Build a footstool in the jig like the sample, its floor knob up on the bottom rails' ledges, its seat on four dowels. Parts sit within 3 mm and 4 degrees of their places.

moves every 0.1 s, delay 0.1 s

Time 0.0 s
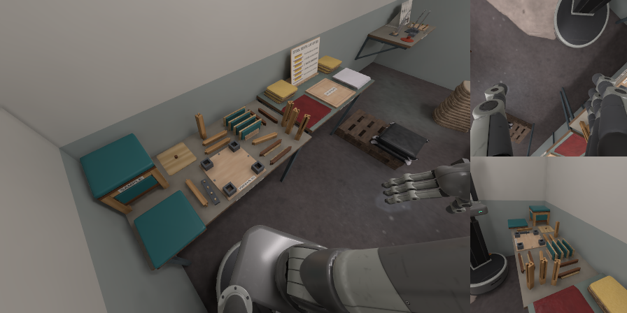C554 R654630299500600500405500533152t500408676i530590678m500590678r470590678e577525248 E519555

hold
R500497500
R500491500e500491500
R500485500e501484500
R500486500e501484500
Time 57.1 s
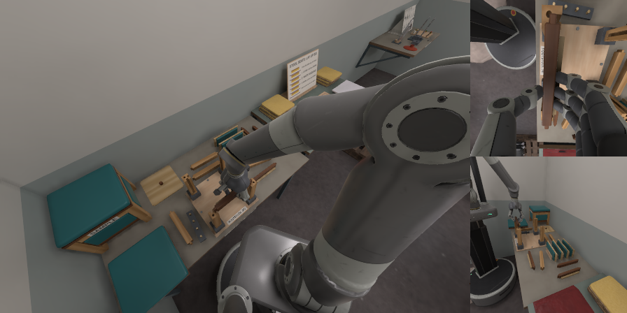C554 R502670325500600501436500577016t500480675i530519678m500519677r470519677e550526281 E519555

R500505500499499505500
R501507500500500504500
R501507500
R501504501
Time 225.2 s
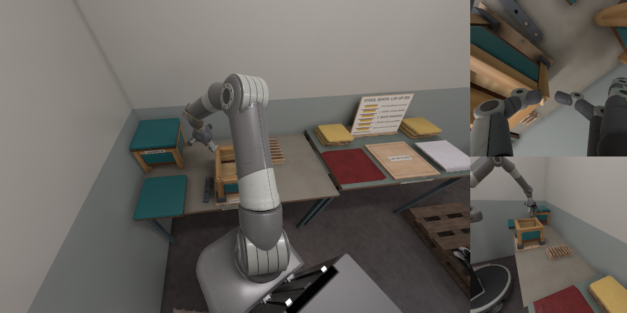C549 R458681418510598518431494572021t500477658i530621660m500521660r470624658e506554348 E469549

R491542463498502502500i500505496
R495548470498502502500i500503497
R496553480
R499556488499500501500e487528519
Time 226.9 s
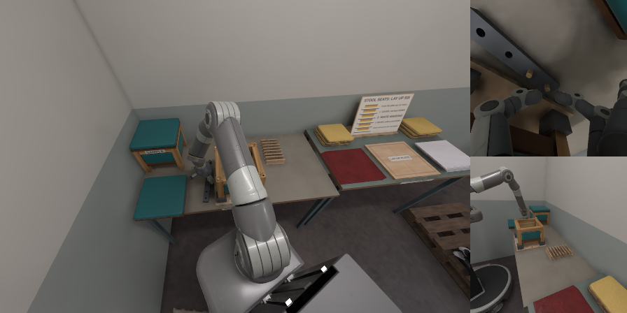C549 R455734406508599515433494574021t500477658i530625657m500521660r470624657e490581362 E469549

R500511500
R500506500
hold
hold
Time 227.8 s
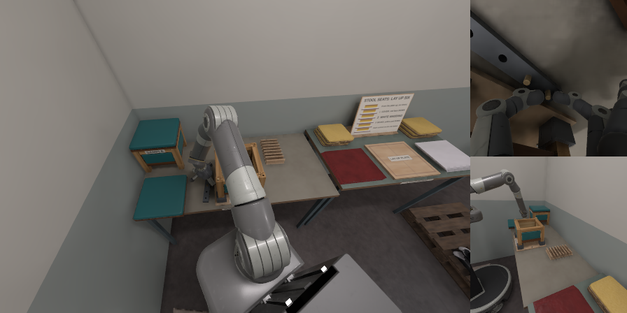C549 R455737405508599515433494574012t500481657i530625657m500516660r470624657e489583363 E468549

Rm500495500
Rt500503500m500495500
Rt500505497i500497503m500491495r500497503
Rt500511493i500493506m500481487r500495504
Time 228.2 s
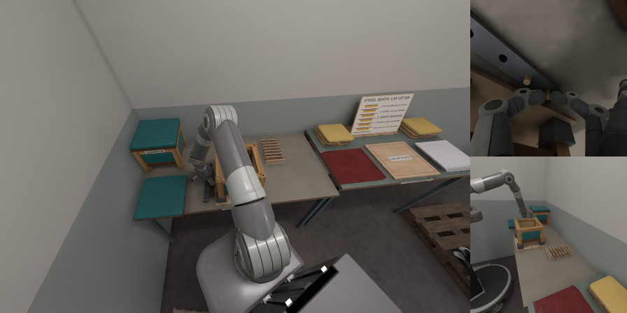C549 R455736406508599515433494574006t500483658i530625657m500512661r470624657e489583363 E468549

Rt500516489i500493506m500474480r500493506
Ri500492506m500475482r500492506
Rt500517491i500492506m500474483r500492506
Ri500492506r500492506
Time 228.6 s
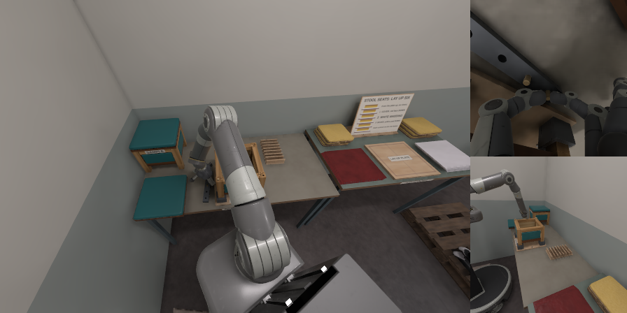C549 R455737406508599515433494574004t500484656i530617663m500511659r470617663e489584363 E468549

Rt500515491i500492505m500476484r500492505
Rt500511494i500492505m500480488r500492505
Rt500508496i500492505m500485492r500492505
Ri500492505r500492505
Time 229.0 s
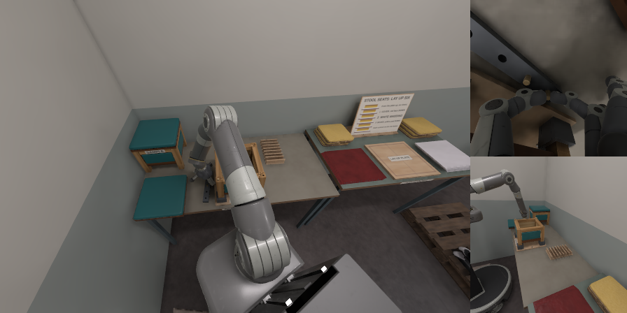C549 R455737406508599515433494574003t500485657i530607670m500511659r470607669e489583363 E468549

R500498500i500492505m500484491r500492504
R500490500i500494503r500491504
R500480500
R500466500e514477494
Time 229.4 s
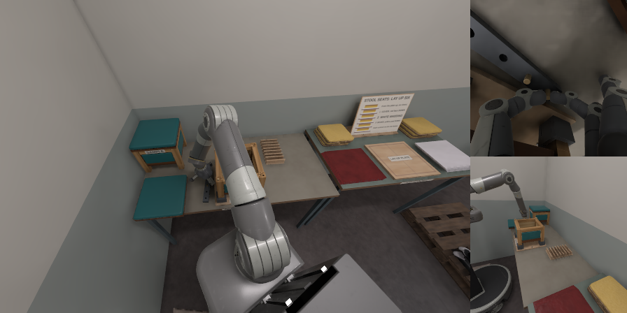C549 R455732406508599515433494574004t500484657i530598675m500511660r470596675e490580362 E468549

R500455500i500498500r500498501
R500446500t500510495i500498501m500483490
R500441499t500511494i500498501m500480488
R500438500t500513492m500478485
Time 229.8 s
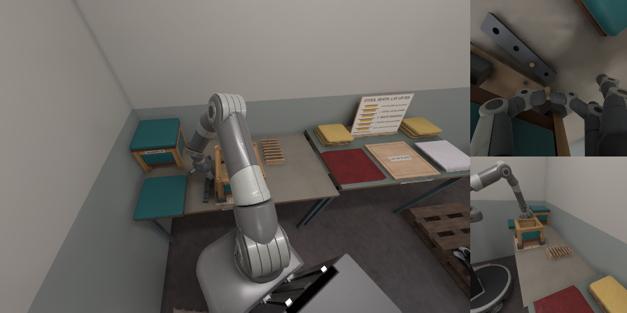C549 R455713405507598516433493574004t500484657i530596676m500511660r470594676e497564355 E468549

R501438501t500515491m500476483
R507439503t500516490m500473481e523469478
R515442506499501500500e525473479
R528450512499503500500e526477481
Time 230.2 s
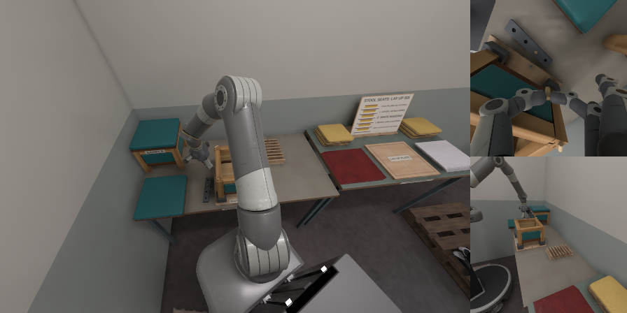C549 R457686407507598516433493574003t500485657i530595676m500511659r470594676e507550345 E469549

R540459517499503499500
R549471522499504499500
R553481524499504500500
R556490525499504500500
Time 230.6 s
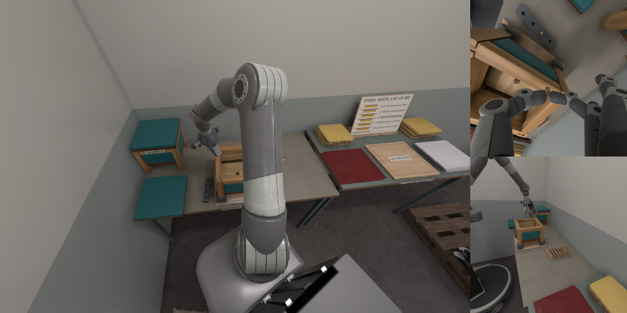C549 R475670414508599515437494577003t500485657i530595676m500511659r470594676e518544339 E468549

R557496525500505500500
R557500524500505500500e525506504
R558501524500504499500t500513492i500498501m500478485r500499501e525508506
R558502525500504499500t500510494i500495502m500482489r500495502e523510507
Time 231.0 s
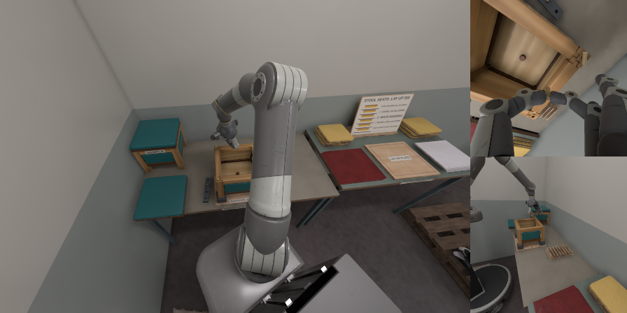C549 R500668425509599514442494581003t500485657i530595676m500511659r470594676e529546340 E469549

R557502525500504500500t500507496i500496501m500487493e522511508
R555505524500504500500i500498500r500498501e522513509
R551509522501504499500i500501499r500502499e520515510
R534517515501503499500t500509495i500503499m500485491r500503499e514515511
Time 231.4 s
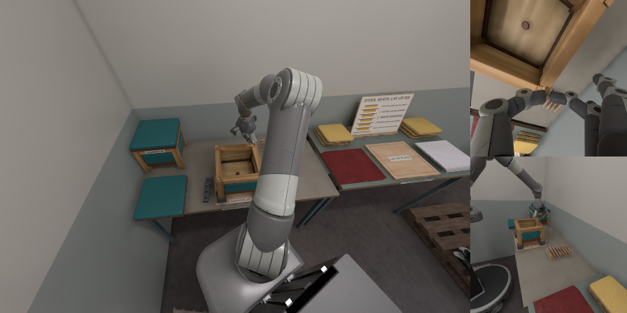C549 R525670436510599513447494584004t500484657i530591678m500511660r470591678e539552345 E469549

R516520507t500510495m500483490r500503499e507512510
R504513502t500512494i500502499m500481488e501506505
R500504500t500512493m500480487
Rt500513492m500478485
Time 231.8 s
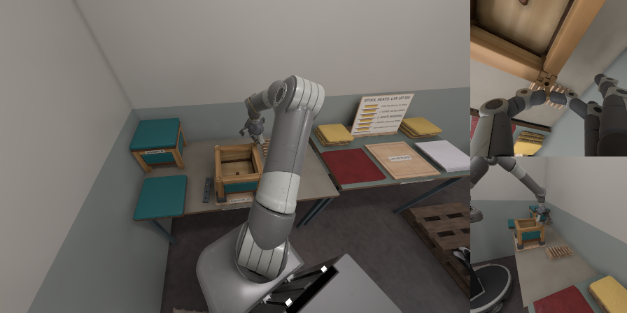C549 R532676438511599513448494585003t500484657i530594676m500511659r470594676e541555347 E468549

Ri500501500
R500501500m500478486
R500504499t500512493i500500501m500480487
R499507499t500508495i500496501m500485491r500497501
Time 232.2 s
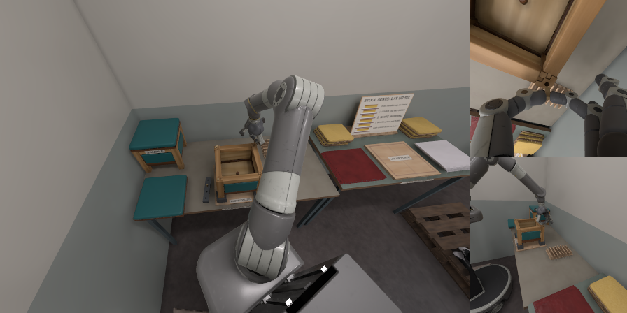C549 R532677438511599513448494585003t500484657i530595676m500511659r470594676e541555347 E468549

R499507499t500507496i500497501m500488493r500498501
R500506500i500499500r500499500
R501504500i500502499r500501500
R501503500
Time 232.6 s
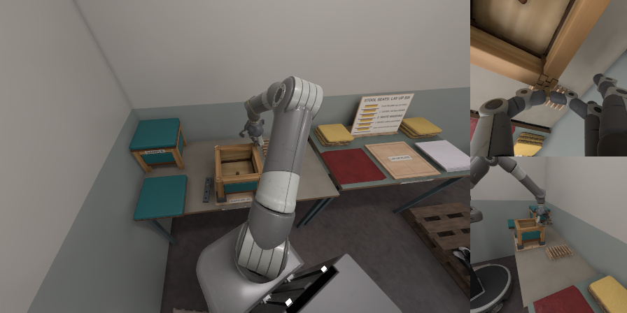C549 R532680438511599513448494585004t500484657i530592677m500511660r470593677e541556348 E468549

R501502500
R500503500
R500505500
R500506500
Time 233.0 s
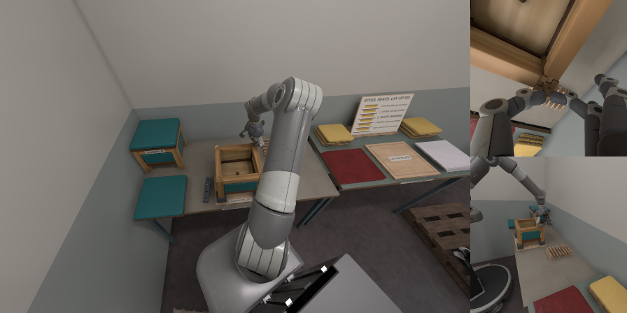C549 R532681438511599513448494585004t500484657i530593676m500511660r470594677e541557349 E468549

R500504500
hold
hold
Rt500505498i500501500m500490495r500501500
R500499500t500502499i500501500m500496498r500501500
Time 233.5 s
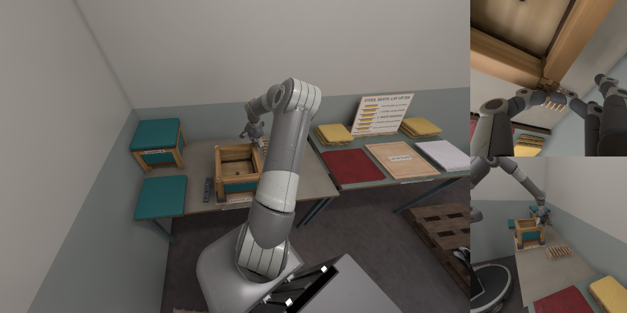C549 R532682438511599513448494585004t500484657i530594676m500511660r470594677e541558349 E468549

Rt500499500i500499500m500501500r500499500
R500499500t500498500i500499500m500502500r500499500
R500499500t500497500m500503500
R500498500t500496499m500503499
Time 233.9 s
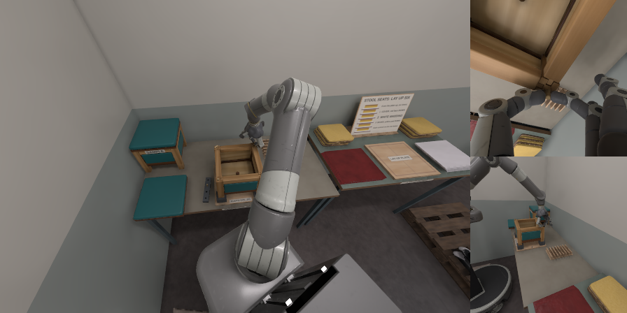C549 R532682438511599513448494585008t500482657i530593677m500514660r470593677e541558349 E468549

R499492500t500493500i500514493m500507500r500515492
R498484499t500496500i500517491m500506500r500520489
R493475495t500498501i500521488r500521487
R484473490499500501500i500515490r500516489
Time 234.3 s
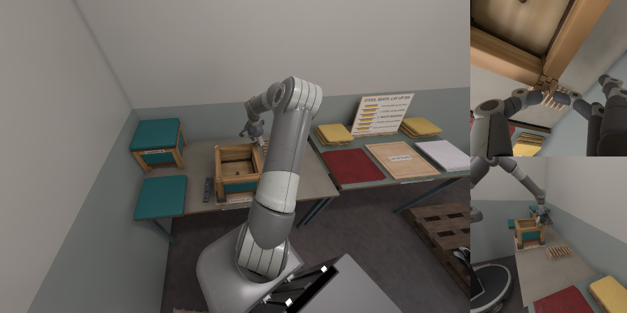C549 R532677438511598514448494585019t500477657i530606670m500520660r470608669e540554346 E468549

R468481482499500502500i500512491r500512490
R454492474498501502500i500510492r500509493
R447499470498501502500e484488491
R446500470498500503500
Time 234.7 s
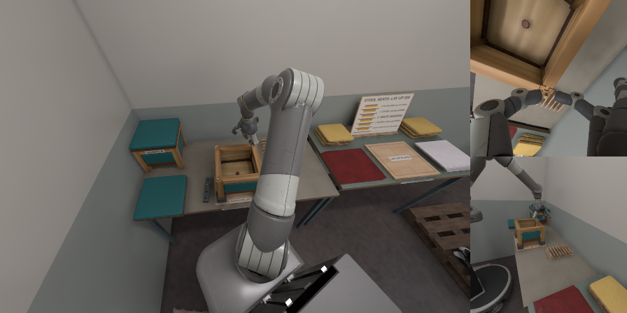C549 R516670429508599512449494586020t500477658i530622659m500521660r470624658e533547341 E468549

R448501469498500503500
R448501469497500503500
R446502469497500503500
R447504470498500503500
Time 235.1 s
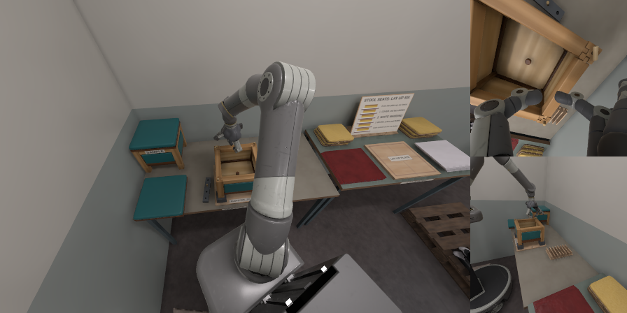C549 R489671414504600509449494586020t500477658i530624657m500521660r470625657e525543338 E469549

R448509471498500503500
R450514471498500503500e484503505
R452522472498500503500
R456530475498500503500
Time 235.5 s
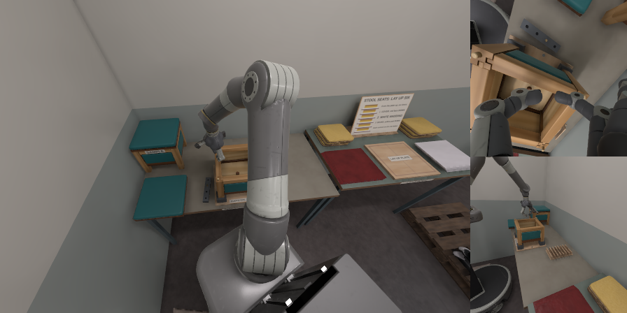C549 R467677401500600506450495586020t500477658i530624657m500521660r470625657e516544340 E469549

R464541480499500503500
R474550485
R487556492
R496559498500500501500e484533527
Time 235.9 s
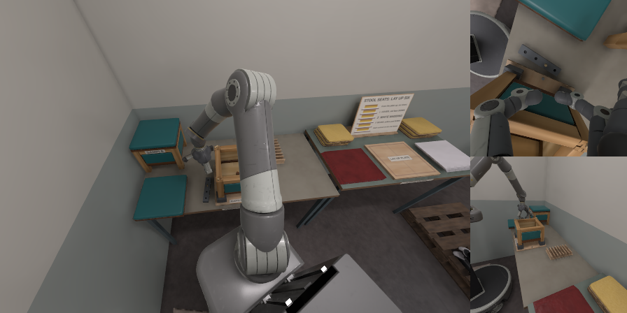C549 R455695394498600505450495587020t500477658i530624657m500521660r470625657e506555349 E468549

R500559500e486536526
R501556501
R500545501
R501531500
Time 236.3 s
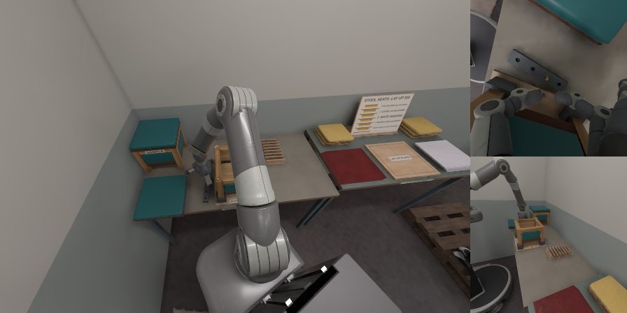C549 R454720394498600504450495587020t500477658i530624657m500521660r470625657e499570359 E468549

R502515501
hold
hold
R500500500
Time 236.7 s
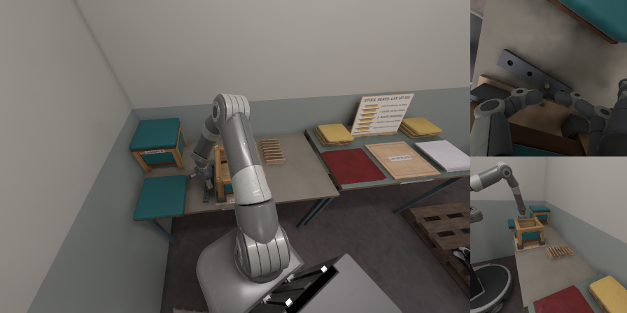C549 R455726394497600505450494587020t500477658i530624657m500521660r470625657e497572360 E468549

R500502500
R500508500
R500515500
R500518500
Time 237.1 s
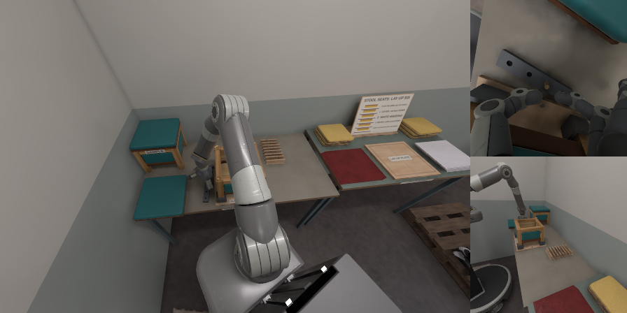C549 R455730394497600505450494587020t500477658i530624657m500521660r470625657e496575361 E468549

R500517500
R500514500
R501511500
R500506500
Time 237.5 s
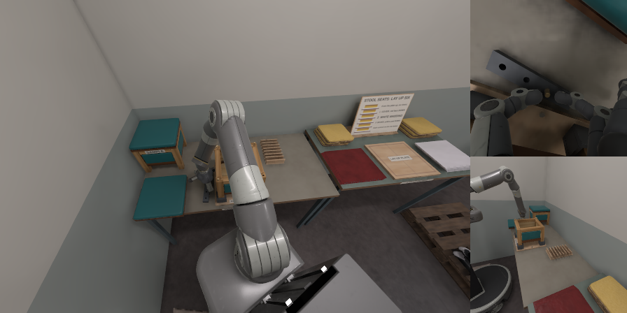C549 R455736394497600505450495587020t500477658i530624657m500521660r470625657e494580363 E468549

R500502500
hold
hold
Rt500505500m500495500
hold
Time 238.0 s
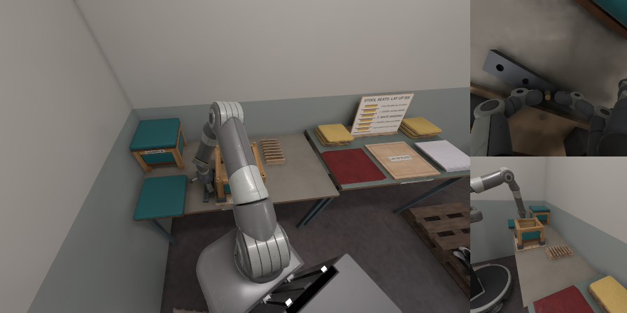C549 R455736394497600505450494587019t500478658i530624657m500520660r470625657e493580363 E468549

Rm500495500
Rt500503500m500495500
Rt500503501m500495500
Rm500495500
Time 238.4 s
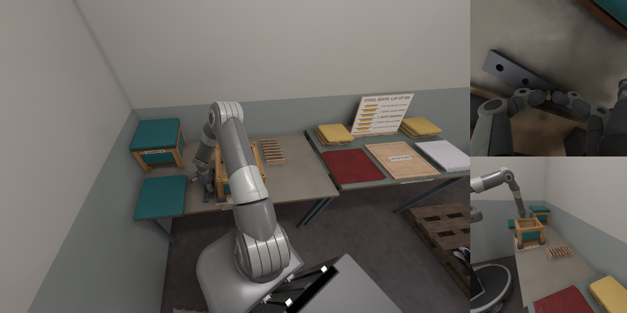C549 R455736394497600505450494587008t500482658i530624657m500514660r470625657e493580363 E468549

Rt500499500m500499499
Rt500505496i500497503m500489493r500498502
Rt500511492i500493506m500480486r500495505
Rt500516489m500474481r500491507
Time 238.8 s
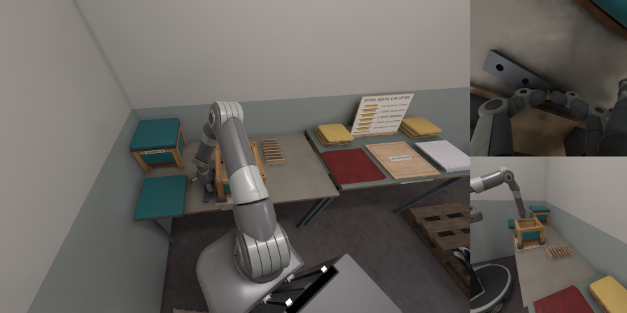C549 R455737394497600505450494587005t500483657i530623658m500512659r470624658e493580363 E468549

Ri500492506m500476483r500492507
Rt500516491i500492506m500475484r500492506
Ri500492506r500492506
Ri500492505r500492505
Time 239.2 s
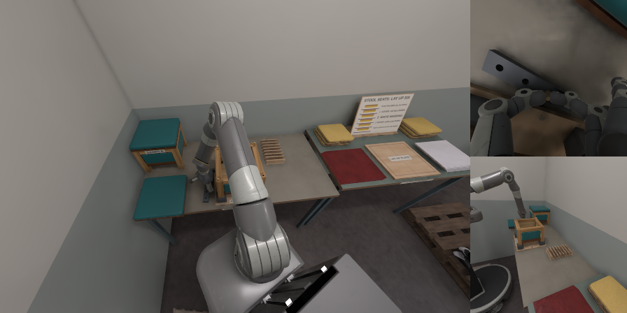C549 R455737394497600505450494587003t500484656i530613666m500511658r470614666e493580363 E468549

Ri500492505m500474483r500492505
Ri500492505r500493504
Rt500516490i500492505r500493504
R500494500
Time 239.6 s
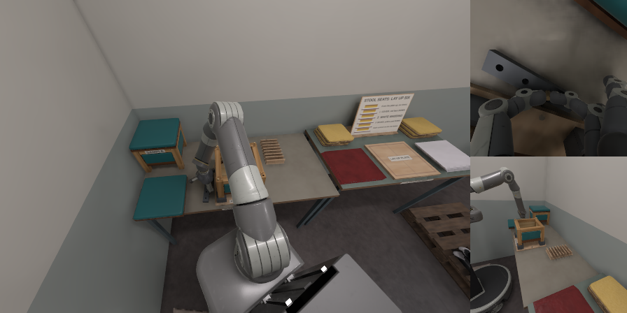C549 R455737394497600505450494587003t500484657i530603673m500511659r470604672e493580363 E468549

R500485500i500496502r500495502
R500472500
R500460500i500498500r500496502
R500449500i500498501r500496502e522466485
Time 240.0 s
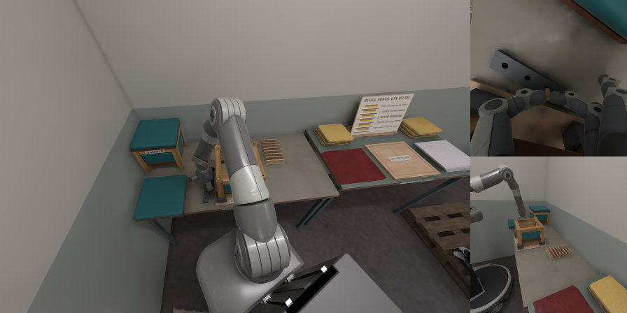C549 R455728394497600505450494587003t500484657i530599675m500511659r470598675e497571359 E468549

R500442500i500497501
R501438500
R501437500
R505439499
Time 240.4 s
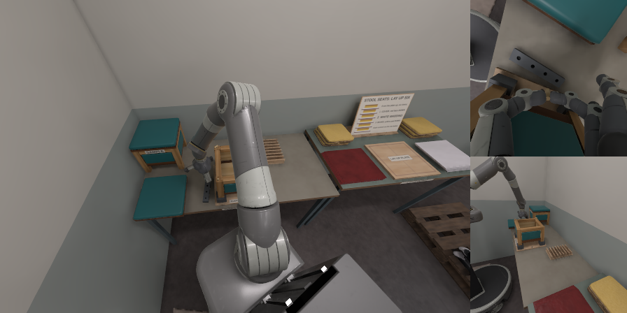C549 R455702394497600506450493586003t500484657i530595676m500511659r470595676e506554349 E468549

R512440498499499500500
R524446495499498500500
R538455493499497500500e532473468
R549467491499495500500
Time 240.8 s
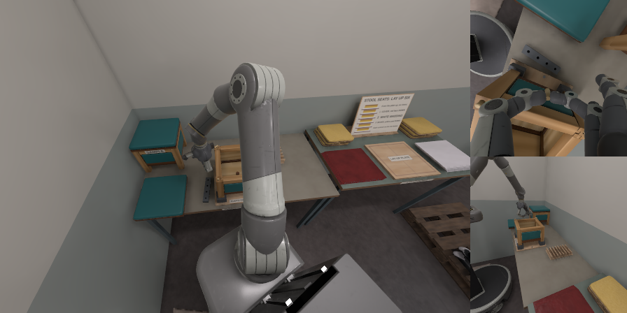C549 R465675392497600506448493585003t500484656i530595676m500511659r470595676e518540334 E468549

R557478490499494500500
R560487489499495499500
R562494488499495499500
R562499488499494499500
